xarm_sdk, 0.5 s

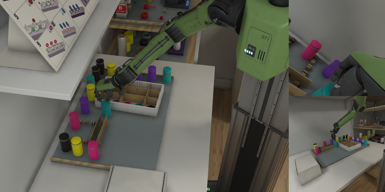R 288 -618 125, -5 -16 -99, 52 -85 11, 13, tips 15 33 125, 24 61 125, 6 61 125, -10 40 66. Base. Camera 1070 444 1293, -53 -53 -66, -71 70 0
arm.set_servo_cartesian([287.8, -617.9, 125.2, 173.4, 7.4, 30.8])
arm.set_gripper_position(117)
arm.move_thumb(14.8, 32.6, 124.6)
arm.move_index(23.9, 60.7, 125.2)
arm.move_middle(5.9, 61.0, 125.0)
arm.move_ring(-10.0, 40.1, 66.5)
base.move(0.0, 0.0, 0.0)

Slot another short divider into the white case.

arm.set_servo_cartesian([390.9, -562.2, 99.1, 177.6, 6.6, 34.2])
arm.set_gripper_position(116)
arm.move_thumb(14.9, 32.2, 124.6)
arm.move_index(23.6, 61.2, 125.9)
arm.move_middle(6.7, 60.9, 125.0)
arm.move_ring(-10.2, 40.2, 66.2)
